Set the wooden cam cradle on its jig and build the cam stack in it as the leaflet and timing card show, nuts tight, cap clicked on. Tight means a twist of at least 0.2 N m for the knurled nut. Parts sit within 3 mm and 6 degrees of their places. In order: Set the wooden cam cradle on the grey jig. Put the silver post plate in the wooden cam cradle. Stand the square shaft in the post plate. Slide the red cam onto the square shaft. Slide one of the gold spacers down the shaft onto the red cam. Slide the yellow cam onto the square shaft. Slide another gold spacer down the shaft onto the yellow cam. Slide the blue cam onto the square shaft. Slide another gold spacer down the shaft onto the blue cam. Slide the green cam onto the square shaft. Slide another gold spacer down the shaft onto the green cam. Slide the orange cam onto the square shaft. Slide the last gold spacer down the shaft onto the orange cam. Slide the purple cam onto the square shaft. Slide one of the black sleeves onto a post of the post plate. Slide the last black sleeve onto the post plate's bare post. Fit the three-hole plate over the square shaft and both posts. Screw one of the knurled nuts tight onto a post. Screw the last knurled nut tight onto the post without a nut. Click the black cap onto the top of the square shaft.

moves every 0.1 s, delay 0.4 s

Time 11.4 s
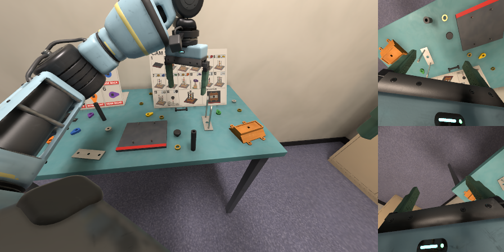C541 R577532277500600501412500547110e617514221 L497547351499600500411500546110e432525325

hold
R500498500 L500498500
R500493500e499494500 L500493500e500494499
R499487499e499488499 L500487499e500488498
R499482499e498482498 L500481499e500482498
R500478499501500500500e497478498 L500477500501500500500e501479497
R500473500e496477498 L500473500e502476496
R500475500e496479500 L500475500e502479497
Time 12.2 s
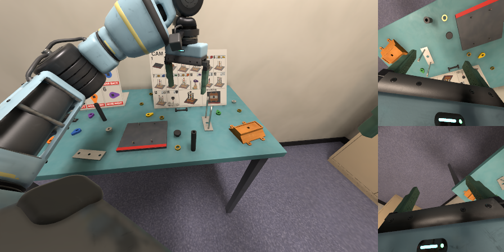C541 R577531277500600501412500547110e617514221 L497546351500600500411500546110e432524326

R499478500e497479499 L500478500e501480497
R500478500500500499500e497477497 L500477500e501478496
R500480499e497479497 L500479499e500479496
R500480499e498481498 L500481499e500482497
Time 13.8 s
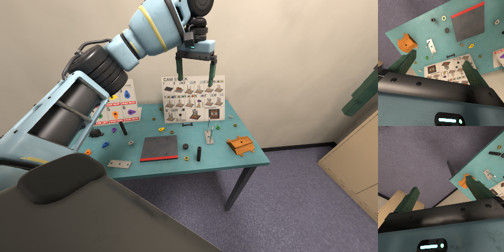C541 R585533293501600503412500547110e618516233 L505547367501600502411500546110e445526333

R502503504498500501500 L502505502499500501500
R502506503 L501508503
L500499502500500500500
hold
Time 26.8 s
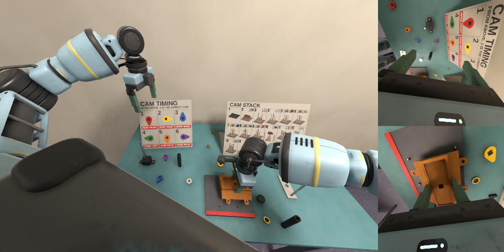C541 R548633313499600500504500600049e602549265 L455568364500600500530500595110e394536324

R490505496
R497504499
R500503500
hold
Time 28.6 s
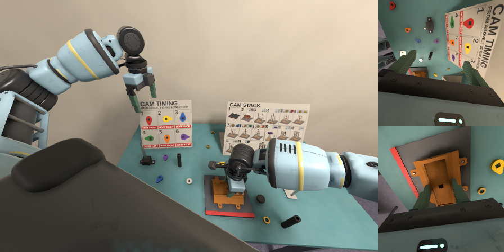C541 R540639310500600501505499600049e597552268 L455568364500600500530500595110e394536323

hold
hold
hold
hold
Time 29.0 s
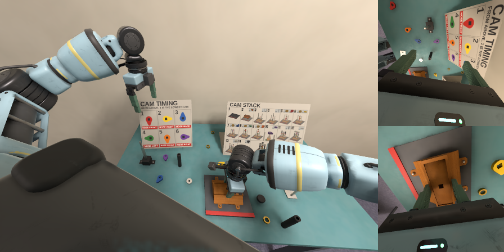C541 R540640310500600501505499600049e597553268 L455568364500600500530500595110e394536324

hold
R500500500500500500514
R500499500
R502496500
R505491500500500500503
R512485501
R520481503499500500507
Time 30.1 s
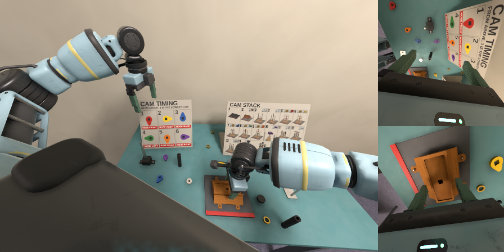C541 R544635311500600501505499600072e601549266 L455568364501600500530500595110e394536323

R552480506500501500500
R553482506499501499508
R553485506500501499500
R554487505500501500507e514494482
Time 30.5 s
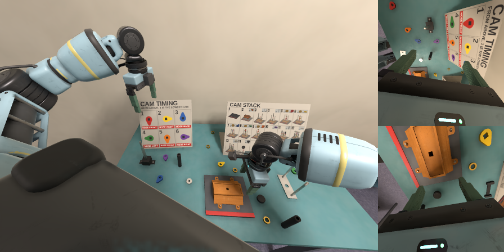C541 R562624313500600500507500600087e612543256 L455568364501600500530500595110e394536324

R554490505500501500500e511495485
R552493506500501500505
R545498505500501499500
R536500504500501499500
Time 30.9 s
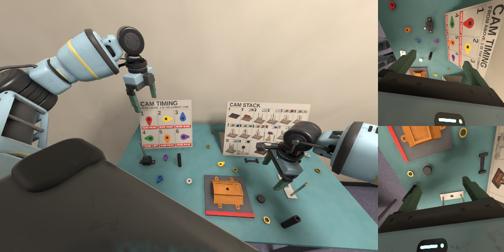C541 R586616315500600500508500600103e620540247 L455568364501600500530500595110e394536323

R525501502
R514501501
R506500501
hold
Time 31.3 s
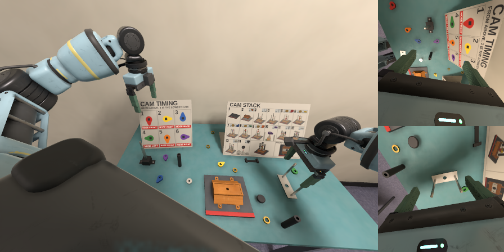C541 R607614317500600500509500600109e623541243 L455568364500600500530500595110e394536324

hold
hold
R500508500
R500517500500501500497
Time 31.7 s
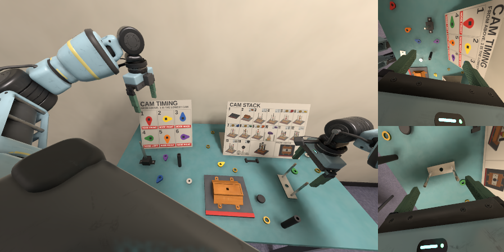C541 R613614317500600500510500600109e623542243 L455568364500600500530500595110e394536324

R499523499500501500507
R500523500
R500519500
R500514500
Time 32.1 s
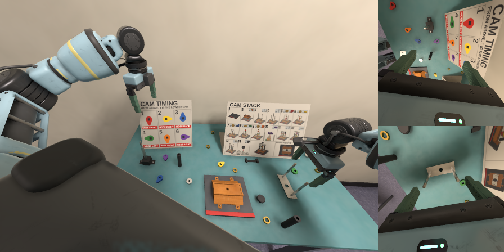C541 R613618317500600500510500599107e623543244 L455568364500600500530500595110e394536324

R500507499
hold
R500500500
R500500500500500501475
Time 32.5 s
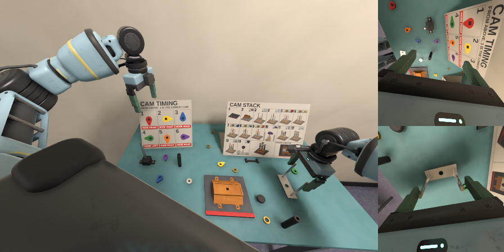C541 R613626317500600500511500599106e622548244 L455568364500600500530500595110e394536324

hold
hold
hold
hold
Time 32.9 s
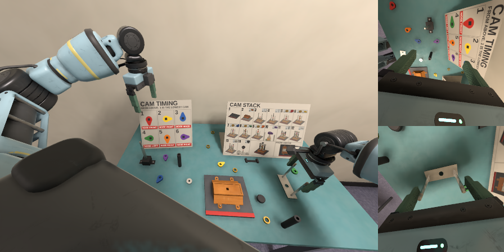C541 R613627317500600500510500599097e622548244 L455568364500600500530500595110e394536324

hold
R499495500500501500500
R498489500500502500500
R492483498500506499500
R484479496500511500500
R472478493500518500500e500482498
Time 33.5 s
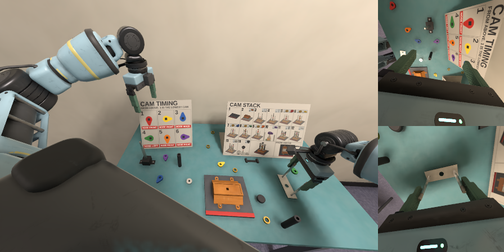C541 R613626317500600500511500599091e622548244 L455568364500600500530500595110e394536323

R461480490500524500500
R452483488500528500500
R447487486499531500500
R444490485499533500500
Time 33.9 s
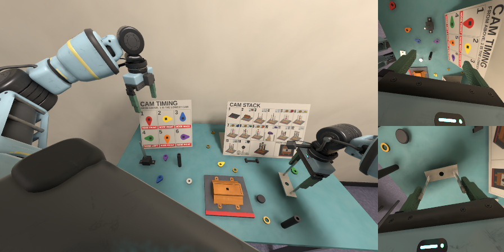C541 R605618315500600500528500596091e623542243 L455568364500600500530500595110e394536324

R445493485500533500500
R444496485500533500500e485488516
R444498485500532501500e482489520
R445500485500532500500e479492522
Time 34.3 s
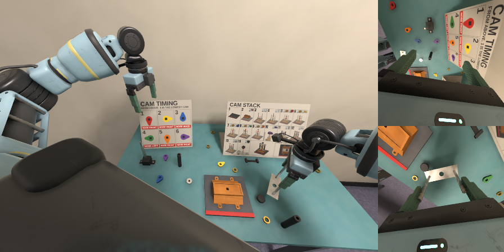C541 R583612310500600500568500574091e620536245 L455568364500600500530500595110e394536324

R446503486500532500500e476495524
R453502488500528500500e476495521
R462503490500523500500e479498518
R474502493500516500500e485498512
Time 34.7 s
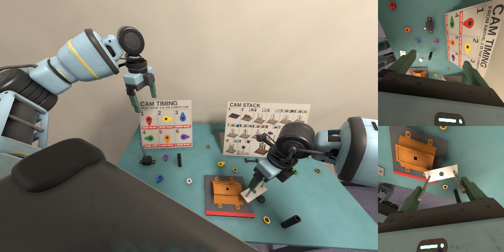C541 R558612303500600501595500533091e613532254 L455569364500600500530500595110e394536323

R485502496500509500500
R494500498500504500500
hold
hold
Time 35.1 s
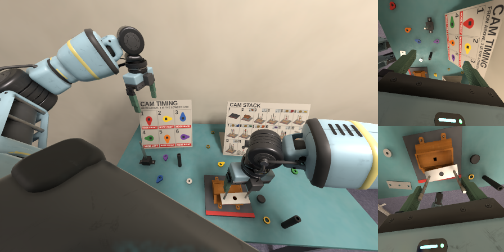C541 R541613298500600501600500498091e603530262 L455568364500600500530500595110e394536323

hold
R501500509499500501500
R502501517498500502500
R502501518498500502500
R501501516498500501500
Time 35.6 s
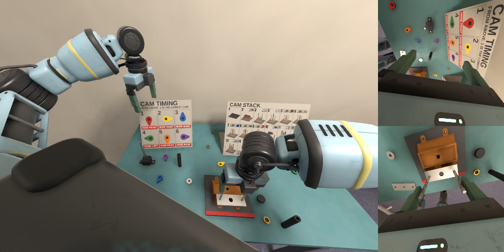C541 R539613298500600501600500495091e602530263 L455568364500600500530500595110e394536323

R501500515498500501500
R501501513
R501501511499500501500
R501501509499500501500
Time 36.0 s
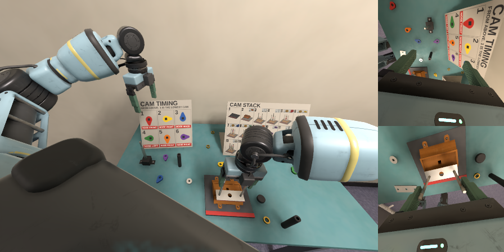C541 R540613304498600499600502495091e601533264 L455568364500600500530500595110e394536323

R501500507
R500501504499500500500
R500503502
R500505501
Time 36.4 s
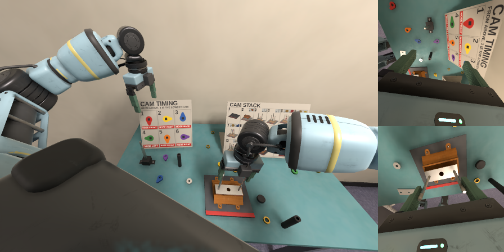C541 R540614310496600496600503495091e599535266 L455568364500600500530500595110e394536323

R501503501
R502501501
R502500502
R501500501500500499500
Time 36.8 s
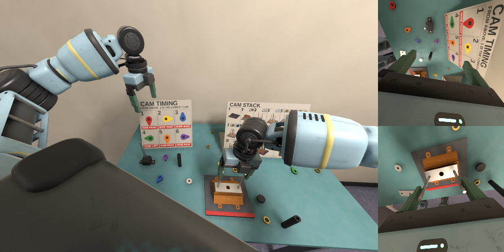C541 R541615312496600495600503495091e599537267 L455568364500600500530500595110e394536323

R499501501501500498500
R498501500502500497500
R499502497505500497500
R499502495506500499500
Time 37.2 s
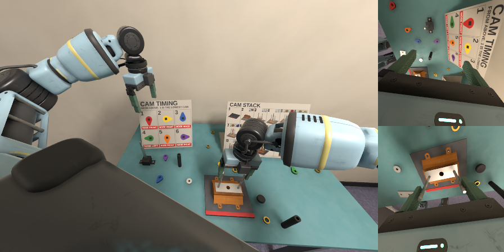C541 R541616312496600495600503495091e598537267 L455568364500600500530500595110e394536324

R500502496504500500500
hold
R499500500
hold
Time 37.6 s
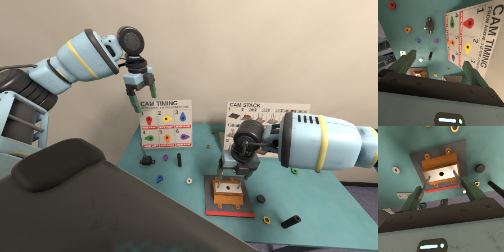C541 R540617311500600500600500495091e598535267 L455568364500600500530500595110e394536323

hold
hold
R500501499500500500514 L497500497500499500496
R500500500500500500513 L492501492500498500485
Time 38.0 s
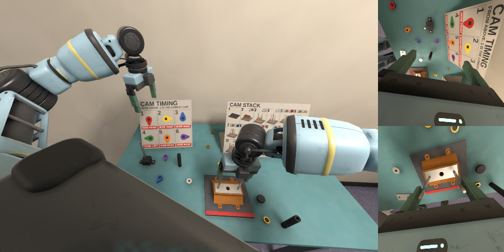C541 R540617311500600502600500495091e599535266 L455568364500600500530500595110e394536324

R500494500 L487508487500497500500
R500487500 L483518484500495500483
R501477500 L481531482500493500500
R504471499 L481542481500491500480
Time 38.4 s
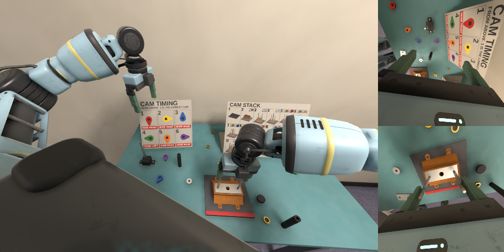C541 R540617311500600502600501494091e599535266 L454568363500600500529500596099e392537322

R511470497e509480489 L483547483499491500500
R519473494 L486548486499491500486
R530472491 L490542490500492500500
R539469489 L493533493500494500496
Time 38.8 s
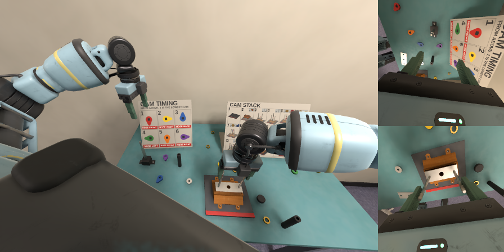C541 R541610310500600502600500495104e600530264 L447579356500600500520500598071e382543314

R545469487 L496523495500496500500
R548470485500500500505 L498514497500498500500
R550473485 L499506499
R552475485e523493460
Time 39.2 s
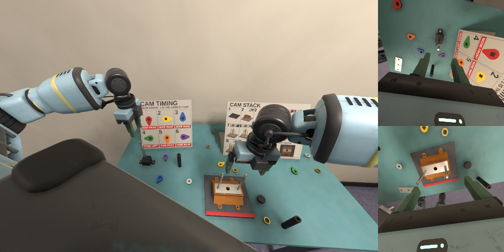C541 R551597307500600502600500494104e609523254 L441598350500600500508500600046e376547308

R553478485
R554480484
R554484484
R555485484
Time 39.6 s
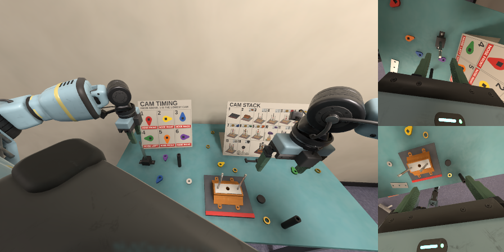C541 R572584300499600503600501495109e621520236 L440603349500600500505500600046e375548307

R555487484e511504466
R554491484e509505469
R547495486e507506476
R539499488
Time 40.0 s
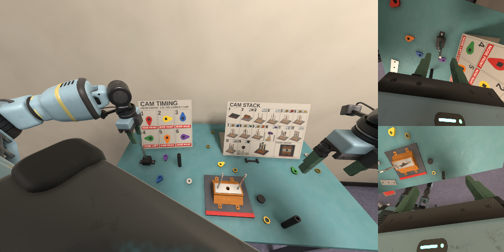C541 R596575293499600503600501495109e629522220 L440604349500600500505500600046e375548307

R526499492
R515500496
R507501498
hold
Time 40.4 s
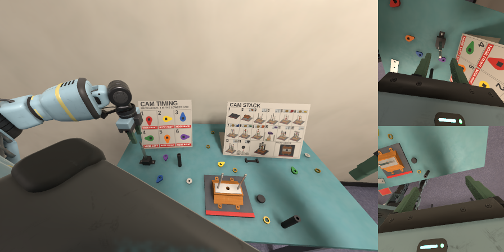C541 R618572286499600503600501495109e632524208 L440604349500600500505500600046e375548307

hold
L501506500500500500494
L502514500500500500482
L503522500
